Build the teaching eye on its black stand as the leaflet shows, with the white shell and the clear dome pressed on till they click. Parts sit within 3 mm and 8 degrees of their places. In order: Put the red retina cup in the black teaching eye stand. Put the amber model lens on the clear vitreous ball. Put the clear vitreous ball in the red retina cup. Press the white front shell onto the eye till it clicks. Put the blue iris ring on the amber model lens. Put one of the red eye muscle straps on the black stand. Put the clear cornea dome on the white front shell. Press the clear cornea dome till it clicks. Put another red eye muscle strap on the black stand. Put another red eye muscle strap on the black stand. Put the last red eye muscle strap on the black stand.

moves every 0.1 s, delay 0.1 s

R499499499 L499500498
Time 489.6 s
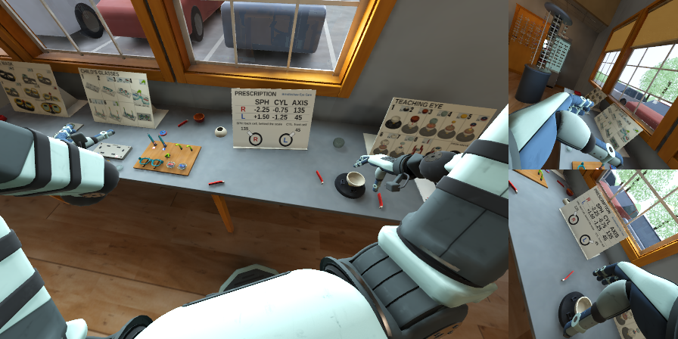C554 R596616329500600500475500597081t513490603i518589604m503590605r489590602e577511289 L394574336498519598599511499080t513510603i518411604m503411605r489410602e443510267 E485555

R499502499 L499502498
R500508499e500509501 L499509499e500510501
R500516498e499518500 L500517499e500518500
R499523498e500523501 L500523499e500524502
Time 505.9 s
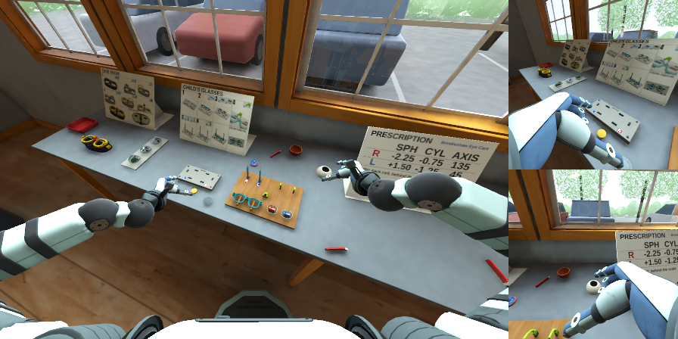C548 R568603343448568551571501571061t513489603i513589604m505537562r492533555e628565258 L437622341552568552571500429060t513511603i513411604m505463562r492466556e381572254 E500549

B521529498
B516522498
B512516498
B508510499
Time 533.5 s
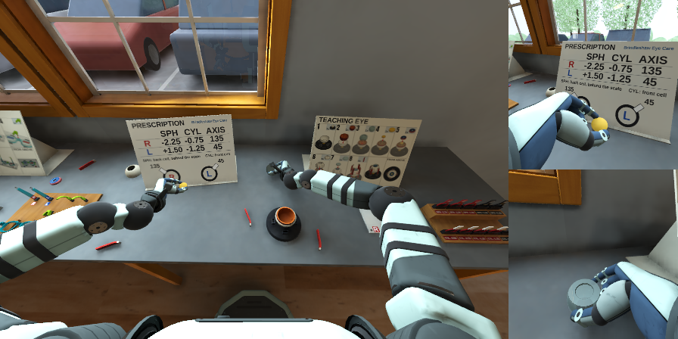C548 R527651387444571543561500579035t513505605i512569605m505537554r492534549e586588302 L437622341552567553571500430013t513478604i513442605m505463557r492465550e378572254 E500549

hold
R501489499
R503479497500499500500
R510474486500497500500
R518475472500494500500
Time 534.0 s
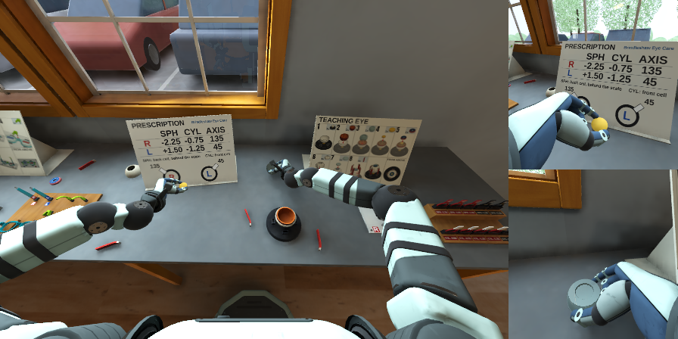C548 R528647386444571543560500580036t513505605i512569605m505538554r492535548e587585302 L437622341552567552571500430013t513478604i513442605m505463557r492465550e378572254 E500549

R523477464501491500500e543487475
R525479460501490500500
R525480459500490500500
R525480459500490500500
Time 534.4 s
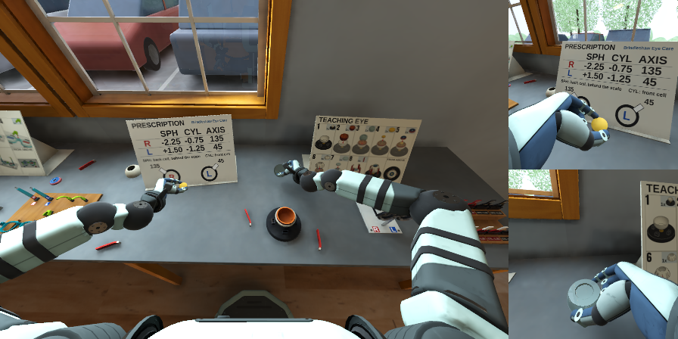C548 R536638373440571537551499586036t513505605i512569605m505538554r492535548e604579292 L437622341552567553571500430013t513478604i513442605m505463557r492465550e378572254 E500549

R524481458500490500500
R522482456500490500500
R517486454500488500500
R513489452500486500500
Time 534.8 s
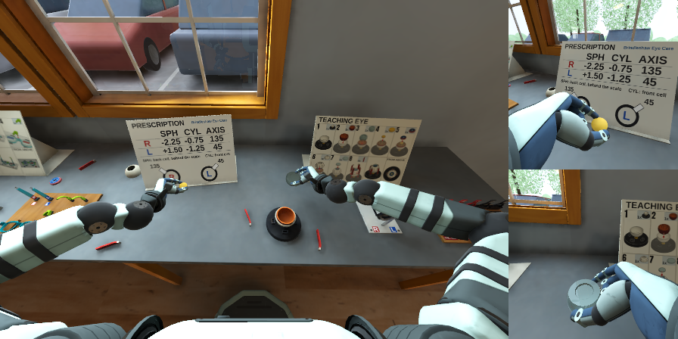C548 R545630355435571528539500592036t513505605i512569605m505538554r492535548e619574275 L437622341552567552571500430013t513478604i513442605m505463557r492465550e378572254 E500549

R507493451500485500500
R502496450500484500500
R498498449500484500500
R498499453500485500500t499509500i501492500r500501499
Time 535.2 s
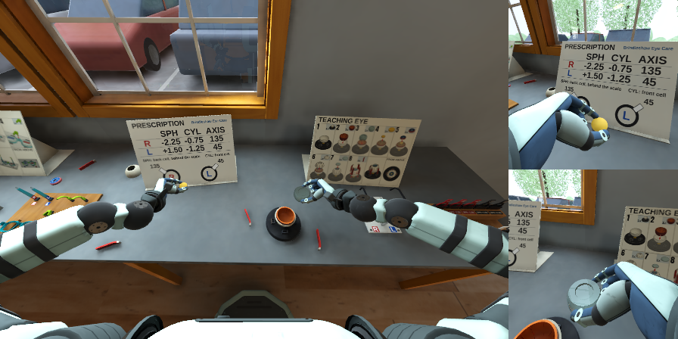C548 R548627334431571514519500598036t513505605i512569605m505538554r492535548e627573257 L437622341552567553571500430013t513478604i513442605m505463557r492465550e377572255 E500549

R498500470499490500500
R499500489
hold
hold
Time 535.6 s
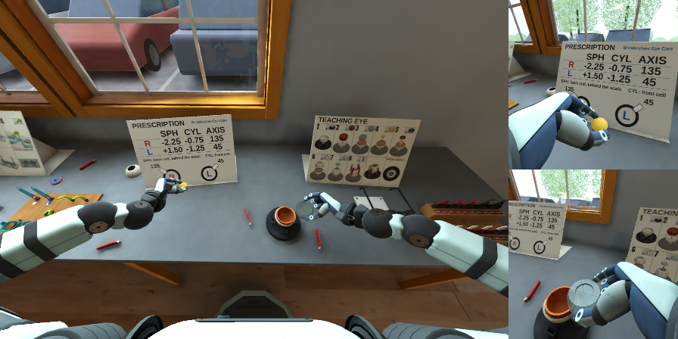C548 R547627321430571503504500600036t511506605i512570605m505538554r492536547e629574248 L437622341552567553571500430013t513478604i513442605m505463557r492465550e377572255 E500549

hold
Rt502508500
R492499499500500501500
R477499500500500503500
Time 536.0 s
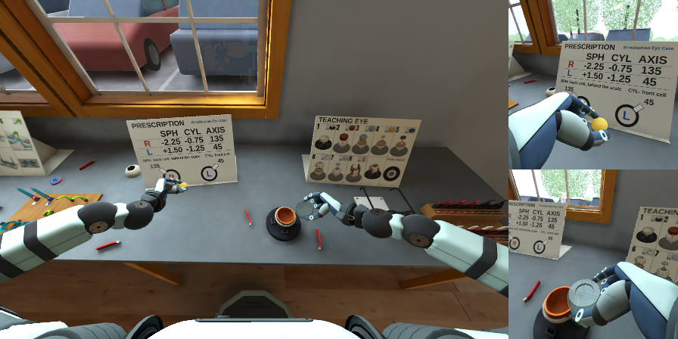C548 R547627321430571503504500600036t511506605i512570605m505538554r492536547e629574247 L437622341552567552571500430013t513478604i513442605m505463557r492465550e378572255 E500549

R467503501499500504500
R468509501499500503500e492507531
R478516500500500502500e492512523
R490523499
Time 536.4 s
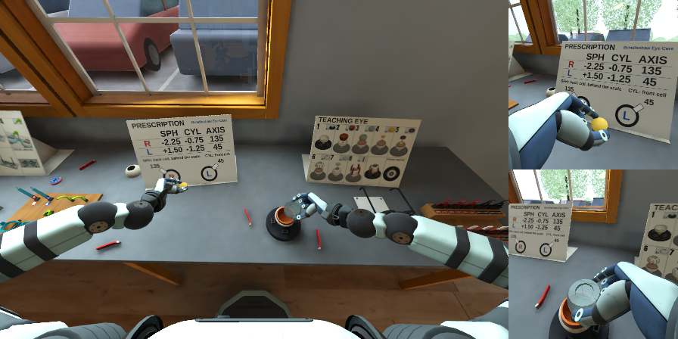C548 R536628322427568502504502600036t512506605i512570605m505538554r492536547e627575258 L437622341552567552571500430013t513478604i513442605m505463557r492465550e378572255 E500549

R498522499
R501515499
R501507499t500504500i500496500
R500502499t501500500i500500501
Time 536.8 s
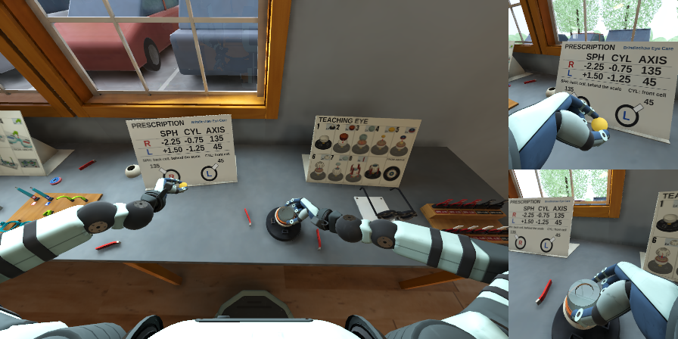C548 R534637322426567502504501600036t512506605i512570605m505538554r492536547e625579262 L437622341552567553571500430013t513478604i513442605m505463557r492465550e377572255 E500549

Rt500499500i500501500
Rt500499500
Rt500499500i500501499
R500500499t500499500i500502500
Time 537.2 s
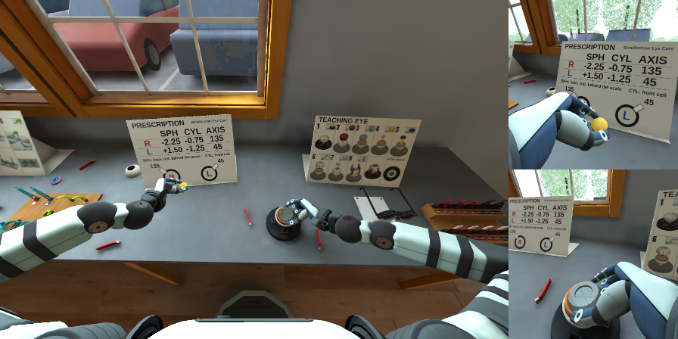C548 R534638322426567502504501600038t512504605i512571606m505538554r492536547e625579262 L437622341552567553571500430013t513478604i513442605m505463557r492465550e378572255 E500549

Rt500495500i500506500
Rt500493500i500510500m500499504r500499504
Rt500495500i500508500m500500505r500498505
Ri500504500m500500505r500498506
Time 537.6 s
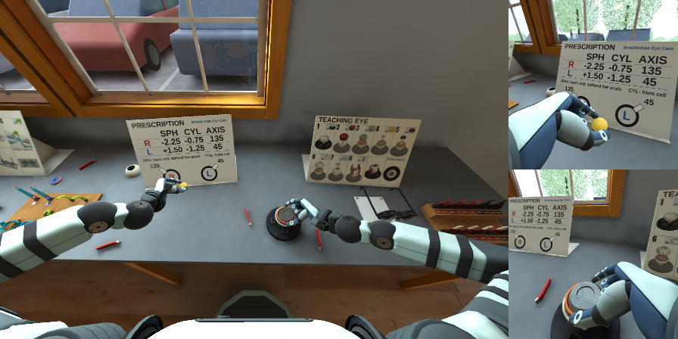C548 R534638322426567502504501600045t512500605i512577606m505538554r492536548e625579262 L437622341552567552571500430013t513478604i513442605m505463557r492465550e378572255 E500549

Rm500500505r500499504
Rm500499504r500500503
hold
hold
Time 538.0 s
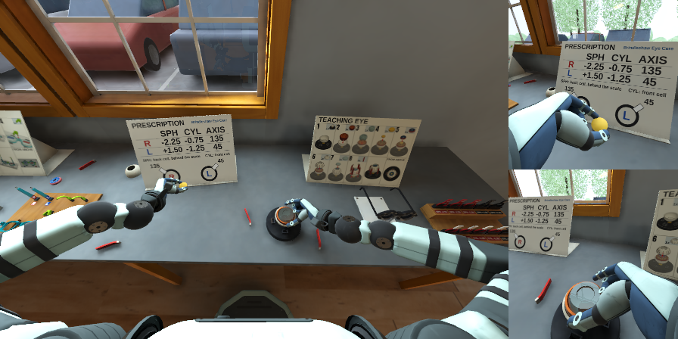C548 R534638322426567502504501600049t512498605i512581606m505537561r492534554e625579262 L437622341552567552571500430013t513478604i513442605m505463557r492465550e378572255 E500549

R507487501500502500500r500500501 L516501509500506505500
R516475505500505500500 L533503518500511509500
R528473513500511500500 L542504519500513510500
R537478519500516500500 L544504513500513509500
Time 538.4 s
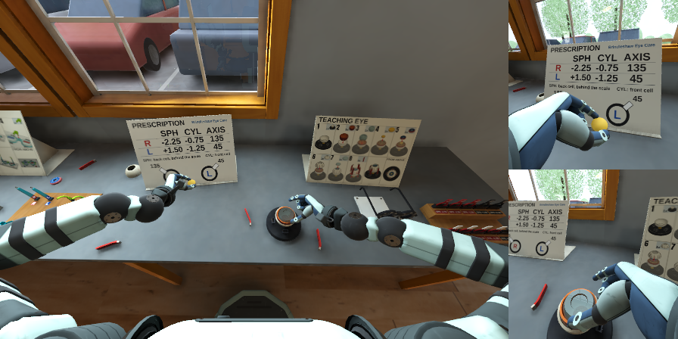C548 R538631324426567506510501600049t512498605i512581606m505537562r492534555e626577259 L446623346552571547563505423013t513478604i513442605m505463557r492465550e381572263 E500549

R540479521500518500500 L545504502500512506500
R539481521500519499500 L547504493501511504500
R533485518500519499500 L548503487501510502500e522502532
R528490516500519499500 L548503486500509500500e525503531
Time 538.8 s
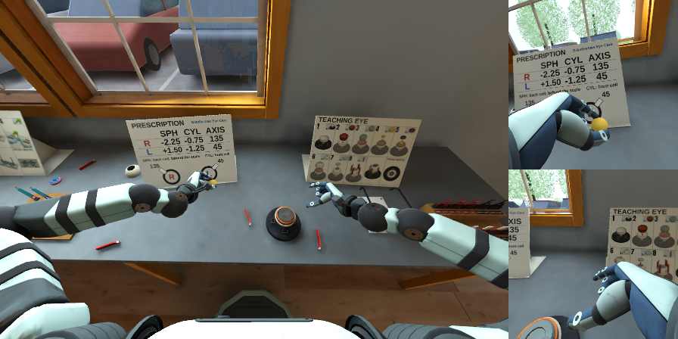C548 R554623334431568526536501593049t512498605i512581606m505537562r492534556e628573251 L465625346553576538548510413013t513478604i513442605m505463557r492465550e389570279 E500549

R522495512500519500500 L547502486500508498500e526504529
R517497510501519500500 L547502485500506497500e532505529
R515499508501519499500 L547502482500505496500
R514500507500518499500 L545502480499505496500
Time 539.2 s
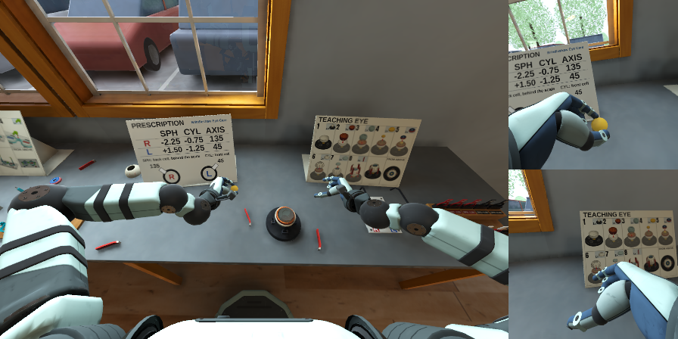C548 R564621339441568544560501580049t512498605i512581606m505537562r492534556e628573252 L486626340559574532539509408013t513478604i513442605m505463557r492465550e400572292 E500549

R509500504500511500500 L543503476498503496500
R503499501500504500500 L540504473498500496500
L536503473499500496500e572498526
L533502475499500496500e583465518
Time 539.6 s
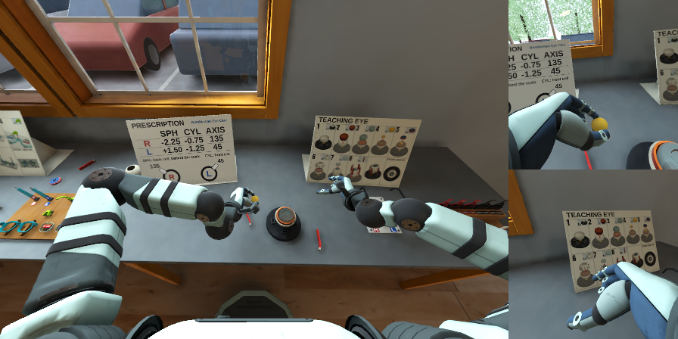C548 R568622341447568551570501571049t512498605i512581606m505537562r492534556e627572255 L504628330565571528536504407013t513478604i513442605m505463557r492465550e422574305 E500549

L529503476499499496500t502494499e597438505
L527503477499499497500t502493498i500505499m500500499e602440487
L528504475498499497500t502492498i500506499r500499499e590461475
L519502482t500493498m500500498e556481478
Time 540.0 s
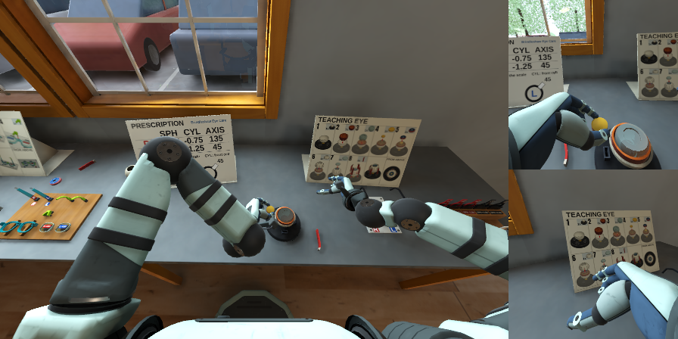C548 R567622341447568551570501571049t512498605i512581606m505537562r492534556e626572256 L517630320568568527536502407012t514478604i513442605m505463557r492465550e460555307 E500549

L506501492499499499500t500494499
Lt499497500i500504500
Lm500500501
Lr500501501
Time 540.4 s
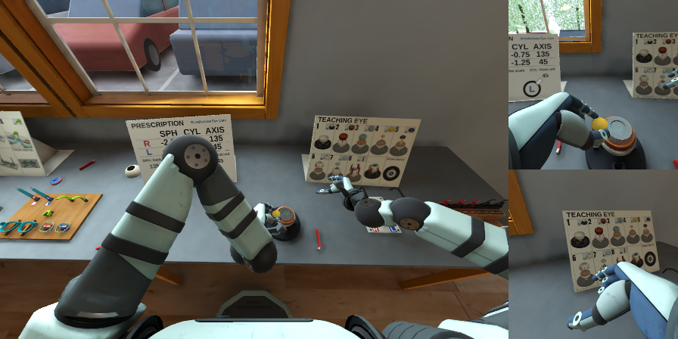C548 R567621341447568551570501571049t512498605i512581606m505537562r492534556e627572256 L520630318569567527537500407013t514478604i512442606m505463555r492464549e475549302 E500549

L501499497t500496499
hold
R499499498
hold
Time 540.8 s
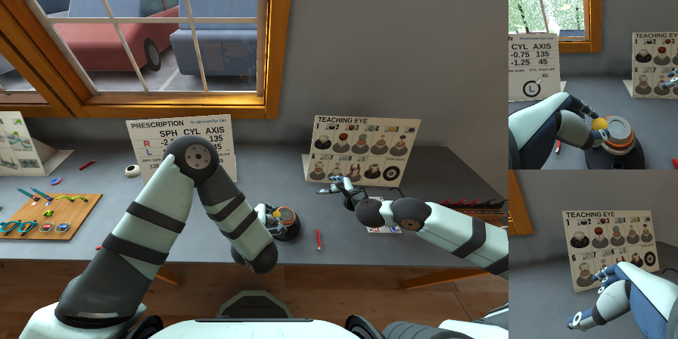C548 R567622341447568551570501571049t512498605i512581606m505537562r492534556e626572256 L520630317569567527536500407013t514478604i512441606m505463556r492465550e475550302 E500549

hold
hold
hold
L512500502501500499500e510496494
L523501507503500499500e516496492
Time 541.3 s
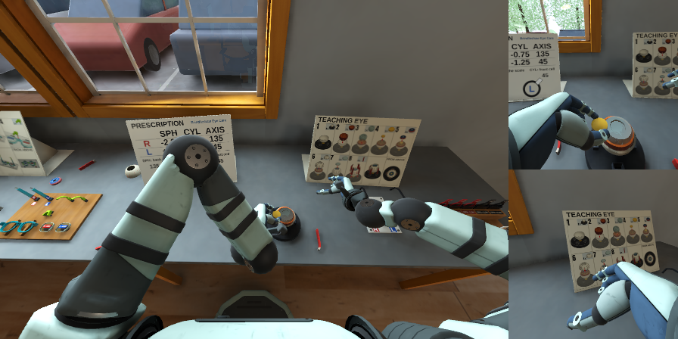C548 R567622341447568551570501571049t512498605i512581606m505537562r492534556e627572256 L520630317569567527536500407013t514478604i512441606m505463556r492465550e475549302 E500549

R499499499 L523505506
R499499499 L515510504e503514503
L505510501501500499500e500515505
L499507500t499497499i501504499m500500501
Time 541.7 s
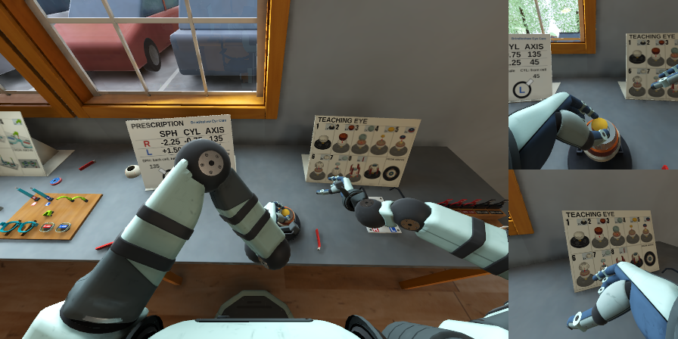C548 R567622341447568551570501571049t512498605i512581606m505537562r492534556e626572256 L529632320569566529536502407013t514478604i512441606m505463556r492465550e480551300 E500549

L498503498t500499500i501501500
Lt500501500i500499500m500500499
L500500498m500500499
Lt500501500i499499500
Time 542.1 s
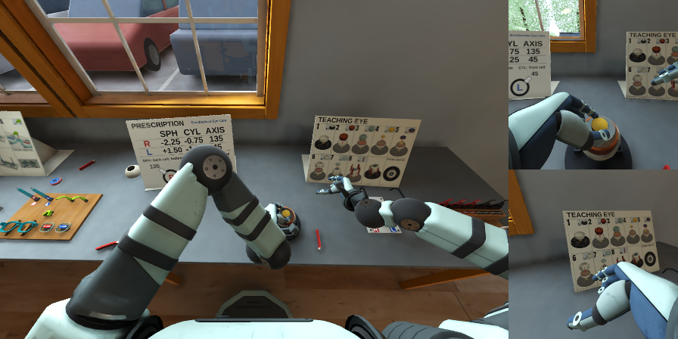C548 R567622341447568551570501571049t512498605i512581606m505537562r492534556e627572256 L529635320570565529537502407014t514479604i513441606m505463557r492465550e481554301 E500549

Lt500501500i500499500
Lt500504500i500496500
Lt499508500i500492500m500500502r500500502
Lt499510500i500492499m500500504r500501503
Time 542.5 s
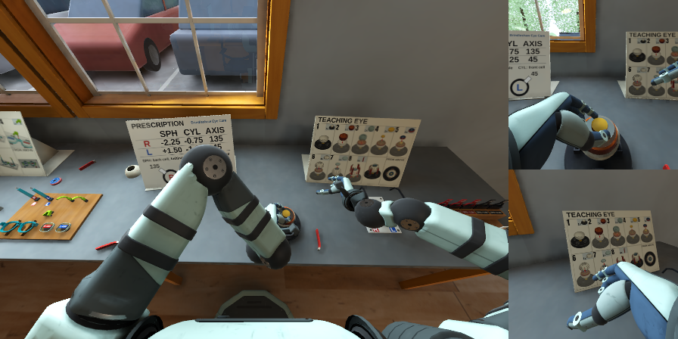C548 R567622341447568551570501571049t512498605i512581606m505537562r492534556e626572256 L529635320570565529537502407016t514480604i512439606m505463556r492465550e481554301 E500549

Li500495499m500500505r500501504
Lt499502500i500500499m500500504
Li500502500m500500503r500500502
hold
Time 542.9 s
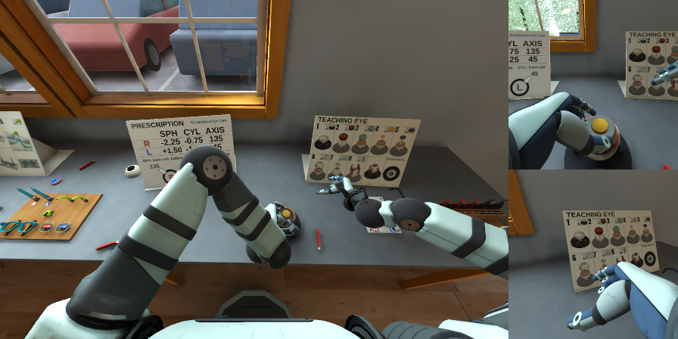C548 R567622341447568551570501571049t512498605i512581606m505537562r492534556e626572256 L529635320570565529537502407028t513489604i512432605m505463561r492466554e480554301 E500549

Lt500499500r500500501
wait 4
L498499498
hold
L498499499
hold
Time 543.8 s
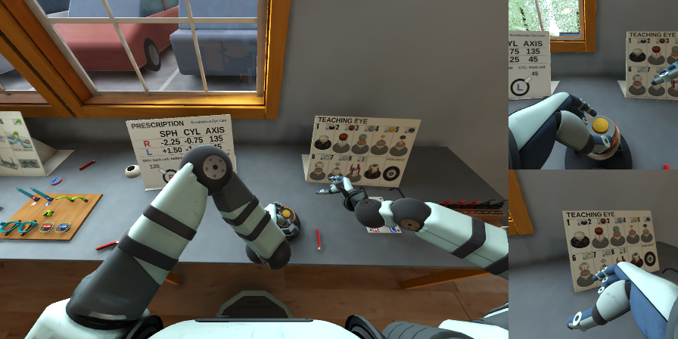C548 R567622341447568551570501571049t512498605i512581606m505537562r492534556e626572256 L529635320570565529537502407026t513487604i512434605m505463562r492466555e480554301 E500549

hold
R499482501500499500500 L492487498500499500500
R500465502500498501500 L483477499e490474496
R499458502500500500500 L468479504500497500500e486470495
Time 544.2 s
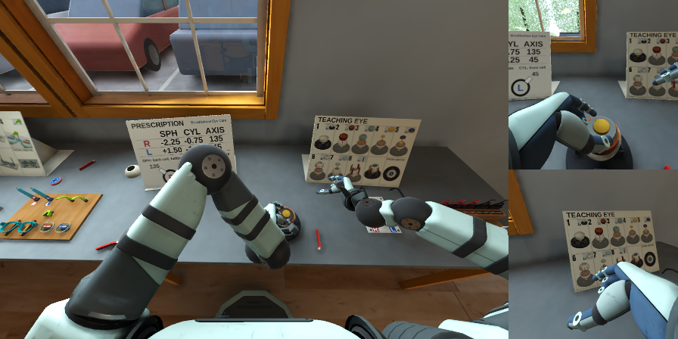C548 R567619341447568551570501572049t512498605i512581606m505537562r492534556e626571256 L528633320570566529537502407026t513487604i512434605m505463562r492466555e479552300 E500549

R499461502500502498500 L455488507499495500500e485474495
R499474502500502498500 L448493510499493500500e482478498
L446495512499493501500e473485502
L448496511499493501500
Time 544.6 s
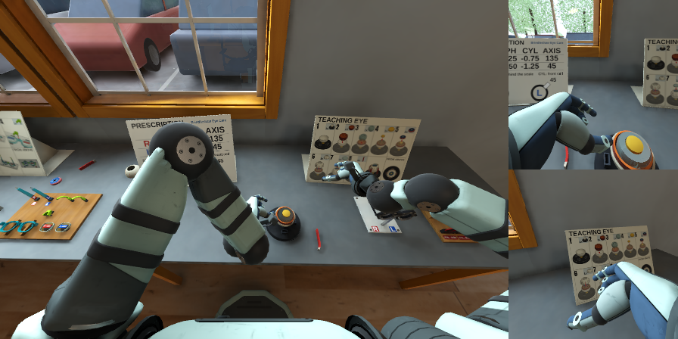C548 R567604343448568551570500571049t512498605i512581606m505537562r492534556e625565260 L511626324568566533543501410026t513487604i512434605m505463562r492466555e474541299 E500549

L448496510499494500500
L447495510500494500500
L446495511500494501500
L448496510499494501500e405495484
